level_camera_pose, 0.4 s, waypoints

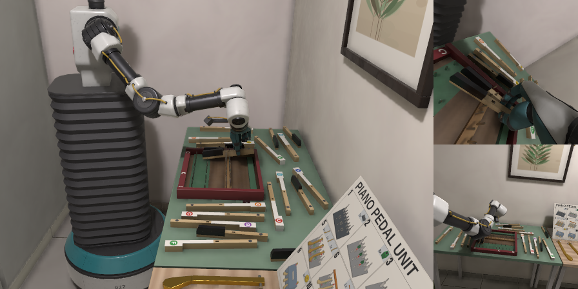R 92 608 1270, 14 99 2, 3 -3 100, 7, tips 16 35 124, 25 58 125, 7 58 126, -10 43 56, -22 41 51. Base. Camera 665, 1 42 91, 100 -2 0
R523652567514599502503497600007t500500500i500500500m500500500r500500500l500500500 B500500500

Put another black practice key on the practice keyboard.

R523652568514599502503497600015t500495499i500505500m500504500l501499501
